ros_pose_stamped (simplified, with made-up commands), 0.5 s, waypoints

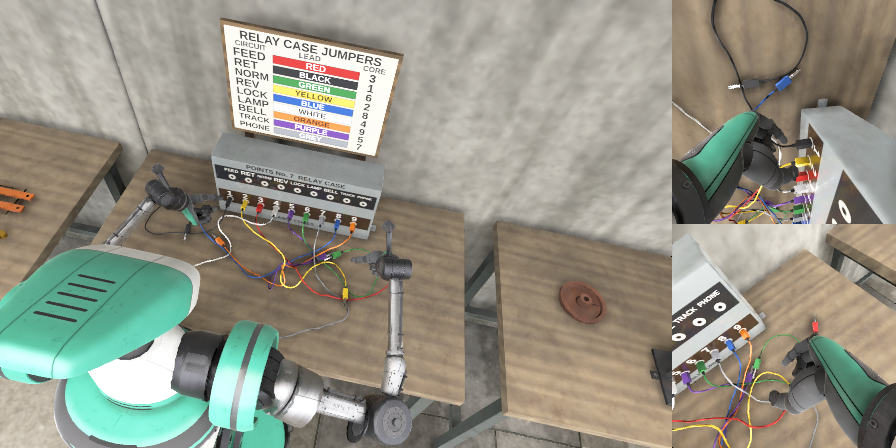R 470 -393 1017, 24 70 -68, 58 -66 -48, 27, tips 15 17 124, 15 76 125, 6 44 74, -10 40 66, -21 39 59. L 592 87 961, 62 -72 -32, 12 -31 94, 24, tips 15 -18 125, 16 -72 125, 6 -43 74, -10 -40 66, -21 -39 59. Base. Camera -198 -328 2055, 60 2 -80, 18 -98 11
right_pose: {position: {x: 0.4696, y: -0.3930, z: 1.0173}, orientation: {x: -0.883, y: -0.244, z: -0.226, w: 0.332}}
right_gripper: {position: 0.0275}
right_thumb: {thumb_x: 0.0148, thumb_y: 0.0174, thumb_z: 0.1244}
right_index: {index_x: 0.0151, index_y: 0.0761, index_z: 0.1253}
right_middle: {middle_x: 0.0063, middle_y: 0.0436, middle_z: 0.0745}
right_ring: {ring_x: -0.0102, ring_y: 0.0403, ring_z: 0.0659}
right_little: {little_x: -0.0212, little_y: 0.0387, little_z: 0.0593}
left_pose: {position: {x: 0.5921, y: 0.0873, z: 0.9609}, orientation: {x: 0.776, y: 0.240, z: 0.232, w: 0.535}}
left_gripper: {position: 0.0241}
left_thumb: {thumb_x: 0.0148, thumb_y: -0.0184, thumb_z: 0.1245}
left_index: {index_x: 0.0163, index_y: -0.0717, index_z: 0.1247}
left_middle: {middle_x: 0.0060, middle_y: -0.0434, middle_z: 0.0738}
left_ring: {ring_x: -0.0098, ring_y: -0.0403, ring_z: 0.0658}
left_little: {little_x: -0.0213, little_y: -0.0393, little_z: 0.0589}
base: {forward: 0.0000, left: 0.0000, turn_left: 0.000}

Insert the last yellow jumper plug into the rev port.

right_pose: {position: {x: 0.4685, y: -0.3927, z: 1.0180}, orientation: {x: -0.883, y: -0.244, z: -0.226, w: 0.332}}
right_gripper: {position: 0.0276}
right_thumb: {thumb_x: 0.0150, thumb_y: 0.0176, thumb_z: 0.1247}
right_index: {index_x: 0.0158, index_y: 0.0764, index_z: 0.1252}
right_middle: {middle_x: 0.0063, middle_y: 0.0436, middle_z: 0.0740}
right_ring: {ring_x: -0.0102, ring_y: 0.0404, ring_z: 0.0661}
right_little: {little_x: -0.0209, little_y: 0.0387, little_z: 0.0593}
left_pose: {position: {x: 0.5072, y: 0.0992, z: 1.0144}, orientation: {x: 0.776, y: 0.239, z: 0.232, w: 0.535}}
left_gripper: {position: 0.0270}
left_thumb: {thumb_x: 0.0149, thumb_y: -0.0174, thumb_z: 0.1245}
left_index: {index_x: 0.0153, index_y: -0.0754, index_z: 0.1254}
left_middle: {middle_x: 0.0059, middle_y: -0.0435, middle_z: 0.0739}
left_ring: {ring_x: -0.0098, ring_y: -0.0402, ring_z: 0.0654}
left_little: {little_x: -0.0212, little_y: -0.0393, little_z: 0.0590}
base: {forward: -0.0004, left: 0.0001, turn_left: 0.000}
